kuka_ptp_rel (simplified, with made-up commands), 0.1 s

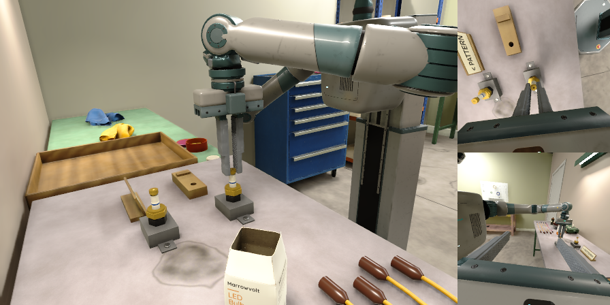R joints 36 34 -1 122 -58 80 -24, 455 -135 291, -11 99 -10, 99 10 -8, 128. L joints 88 48 -78 88 -92 100 -45, 659 351 101, 0 0 -100, -100 -8 0, 15. Torso joints 695. Camera 834 904 333, -28 -90 -32, -95 31 -5

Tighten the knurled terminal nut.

L: PTP_REL {A1 0.11, A2 -0.25, A3 0.00, A4 -0.47, A5 0.23, A6 0.43, A7 -12.54}
L: GRIP(11.4)
